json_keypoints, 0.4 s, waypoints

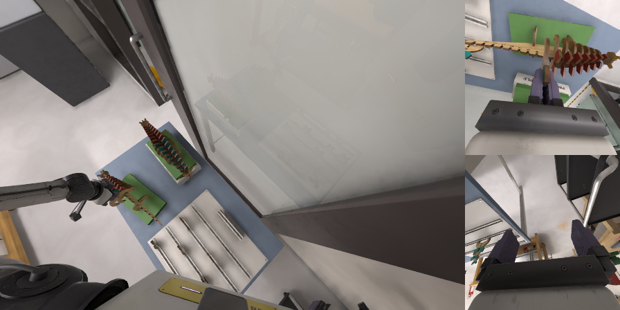R -23 -370 244, -30 7 -95, -62 -77 14, 94. L 195 536 257, 0 0 -100, 42 91 0, 6. Camera 215 13 981, 36 9 -93, 24 -97 0
{"right": {"points": [13.2, -378.7, 358.2, 12.4, -326.2, 236.2, -58.8, -413.8, 252.2]}, "left": {"points": [194.9, 535.9, 377.3, 200.2, 547.8, 257.3, 189.6, 524.5, 257.2]}}

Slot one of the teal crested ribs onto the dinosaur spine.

{"right": {"points": [12.9, -379.1, 358.0, 12.1, -326.6, 236.0, -59.1, -414.1, 252.1]}, "left": {"points": [201.6, 543.7, 347.0, 205.2, 553.0, 227.0, 197.8, 534.4, 227.0]}}
